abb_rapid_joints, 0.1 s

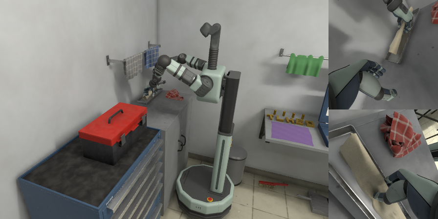R joints 106 18 42 56 55 -39 129, 623 -242 955, 61 12 -78, -79 -2 -62, 7, tips 13 23 105, 18 44 106, 2 42 107, -10 56 102. L joints 126 15 48 106 34 8 -26, 530 31 1030, -1 0 -100, -91 42 1, 51, tips 13 -8 104, 17 -71 105, 3 -71 105, -11 -71 102. Torso joints 797. Base. Camera -175 1589 1734, 31 -84 -44, -93 -36 2
T_ROB_R: MoveAbsJ [105.6,17.6,42.2,55.9,55.4,-38.5,129.1], vmax, fine, tool0;
T_ROB_R: g_MoveTo 7.0;
T_ROB_R: Set_thumb [12.6,23.3,105.3];
T_ROB_R: Set_index [17.5,43.9,105.7];
T_ROB_R: Set_middle [2.4,41.9,106.8];
T_ROB_R: Set_ring [-10.2,56.1,101.8];
T_ROB_L: MoveAbsJ [126.1,15.0,47.6,105.9,34.2,7.7,-25.7], vmax, fine, tool0;
T_ROB_L: g_MoveTo 50.6;
T_ROB_L: Set_thumb [12.6,-7.7,104.3];
T_ROB_L: Set_index [17.2,-71.0,104.9];
T_ROB_L: Set_middle [2.9,-70.8,104.9];
T_ROB_L: Set_ring [-10.5,-71.0,102.0];
Set_torso [797.5];
Set_base [0.0,0.0,0.0];

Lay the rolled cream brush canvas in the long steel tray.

T_ROB_R: MoveAbsJ [104.1,15.2,40.5,50.9,54.8,-41.4,128.1], vmax, fine, tool0;
T_ROB_R: g_MoveTo 0.0;
T_ROB_R: Set_thumb [12.5,28.5,104.3];
T_ROB_R: Set_index [17.3,42.4,105.7];
T_ROB_R: Set_middle [3.1,39.1,105.2];
T_ROB_R: Set_ring [-10.2,55.3,101.8];
T_ROB_L: Set_thumb [12.6,-7.8,104.3];
T_ROB_L: Set_index [17.1,-71.9,105.2];
T_ROB_L: Set_middle [3.1,-71.4,104.7];
T_ROB_L: Set_ring [-10.6,-71.3,101.9];
Set_base [0.1,-0.1,0.0];
